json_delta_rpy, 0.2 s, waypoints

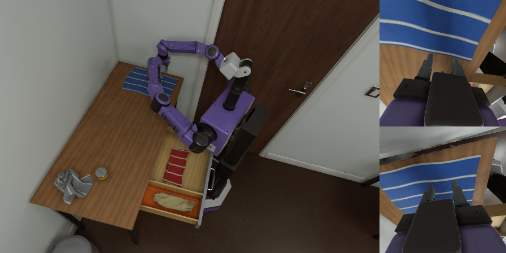R 653 -203 205, 0 0 -100, -94 -35 0, 44. L 589 -33 205, 0 0 -100, -94 -35 0, 47. Base. Camera -109 834 1365, 23 -53 -82, -82 -56 14

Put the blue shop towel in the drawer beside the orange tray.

{"right": {"position": {"x": 0.1, "y": 0.0, "z": -25.7}, "rotation": {"roll": 0.0, "pitch": 0.0, "yaw": 0.1}}, "left": {"position": {"x": 0.2, "y": -0.1, "z": -25.2}}, "base": {"forward": 0.2, "left": 0.0, "turn_left": 0.0}}
